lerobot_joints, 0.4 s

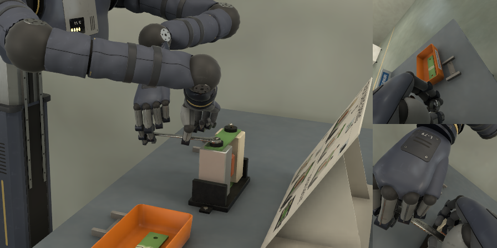R joints 83 37 -94 77 130 -76 -78, 507 -124 138, -15 4 -99, -36 93 9, 10, tips 18 29 107, 18 65 108, 7 44 74, -10 40 66, -22 40 59. L joints 79 8 -92 104 52 -61 32, 428 -153 139, 13 5 -99, -37 93 0, 6, tips 15 -36 125, 24 -58 125, 5 -55 124, -10 -40 66, -22 -39 59. Torso joints 727. Base. Camera 1103 -1195 585, -46 83 -32, 87 50 3
{"right_j1.pos": 82.6, "right_j2.pos": 37.0, "right_j3.pos": -93.7, "right_j4.pos": 77.2, "right_j5.pos": 129.5, "right_j6.pos": -75.7, "right_j7.pos": -77.6, "right_grip.pos": 10, "right_thumb_x.pos": 17.7, "right_thumb_y.pos": 29.1, "right_thumb_z.pos": 106.8, "right_index_x.pos": 17.7, "right_index_y.pos": 64.7, "right_index_z.pos": 108.1, "right_middle_x.pos": 6.6, "right_middle_y.pos": 43.6, "right_middle_z.pos": 73.9, "right_ring_x.pos": -10.3, "right_ring_y.pos": 40.2, "right_ring_z.pos": 66.0, "right_little_x.pos": -21.9, "right_little_y.pos": 39.6, "right_little_z.pos": 59.3, "left_j1.pos": 78.6, "left_j2.pos": 8.0, "left_j3.pos": -91.8, "left_j4.pos": 104.0, "left_j5.pos": 52.4, "left_j6.pos": -60.5, "left_j7.pos": 32.2, "left_grip.pos": 7, "left_thumb_x.pos": 14.8, "left_thumb_y.pos": -35.5, "left_thumb_z.pos": 124.8, "left_index_x.pos": 23.6, "left_index_y.pos": -58.5, "left_index_z.pos": 125.2, "left_middle_x.pos": 5.3, "left_middle_y.pos": -55.1, "left_middle_z.pos": 124.3, "left_ring_x.pos": -9.8, "left_ring_y.pos": -40.3, "left_ring_z.pos": 65.8, "left_little_x.pos": -21.6, "left_little_y.pos": -39.0, "left_little_z.pos": 59.2, "t1.pos": 726.5, "forward.pos": 0.0, "left.pos": 0.0, "turn_left.pos": 0.0}

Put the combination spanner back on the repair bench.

{"right_j1.pos": 82.5, "right_j2.pos": 37.1, "right_j3.pos": -93.6, "right_j4.pos": 77.0, "right_j5.pos": 129.4, "right_j6.pos": -76.0, "right_j7.pos": -77.8, "right_grip.pos": 10, "right_thumb_x.pos": 17.8, "right_thumb_y.pos": 29.8, "right_thumb_z.pos": 106.6, "right_index_x.pos": 17.7, "right_index_y.pos": 64.0, "right_index_z.pos": 108.0, "right_middle_x.pos": 6.6, "right_middle_y.pos": 43.6, "right_middle_z.pos": 74.1, "right_ring_x.pos": -10.4, "right_ring_y.pos": 40.5, "right_ring_z.pos": 65.4, "right_little_x.pos": -21.6, "right_little_y.pos": 39.6, "right_little_z.pos": 59.4, "left_j1.pos": 78.4, "left_j2.pos": 7.0, "left_j3.pos": -91.8, "left_j4.pos": 103.1, "left_j5.pos": 52.3, "left_j6.pos": -60.5, "left_j7.pos": 32.2, "left_grip.pos": 7, "left_thumb_x.pos": 14.9, "left_thumb_y.pos": -36.2, "left_thumb_z.pos": 124.7, "left_index_x.pos": 23.6, "left_index_y.pos": -58.2, "left_index_z.pos": 125.1, "left_middle_x.pos": 6.2, "left_middle_y.pos": -58.1, "left_middle_z.pos": 124.9, "left_ring_x.pos": -9.8, "left_ring_y.pos": -40.4, "left_ring_z.pos": 65.7, "left_little_x.pos": -21.4, "left_little_y.pos": -39.1, "left_little_z.pos": 59.6, "t1.pos": 726.5, "forward.pos": 0.0, "left.pos": 0.0, "turn_left.pos": 0.0}
